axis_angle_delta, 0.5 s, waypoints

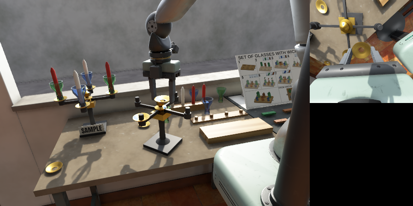R 314 296 243, 0 1 -100, -64 -77 -1, 56. Base. Camera -282 416 488, 91 -14 -40, -18 -98 -7

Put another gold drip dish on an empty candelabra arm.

position: 0.0 -8.6 -2.6; rotation: -0.97 0.26 -0.01 0.3; gripper: 4.6
base: 0.0 0.0 0.0
